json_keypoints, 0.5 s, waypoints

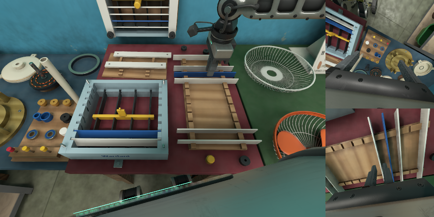R 454 -270 77, 0 0 -100, 97 -23 0, 18. L 340 350 276, 0 0 -100, 0 100 0, 110. Base. Head -13 57. Camera 108 -16 440, 52 -12 -84, -23 -97 0
{"right": {"points": [454.3, -270.3, 197.1, 435.5, -266.0, 77.2, 472.2, -274.7, 77.1]}, "left": {"points": [340.2, 350.4, 396.3, 340.2, 415.3, 276.2, 340.2, 285.3, 276.4]}, "base": [0.0, 0.0, 0.000], "head": [-0.231, 1.002]}

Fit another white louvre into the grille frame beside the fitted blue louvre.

{"right": {"points": [454.2, -268.7, 154.7, 435.6, -264.5, 34.8, 472.2, -273.3, 34.7]}, "left": {"points": [339.9, 350.5, 396.4, 339.9, 415.4, 276.4, 339.8, 285.4, 276.5]}}
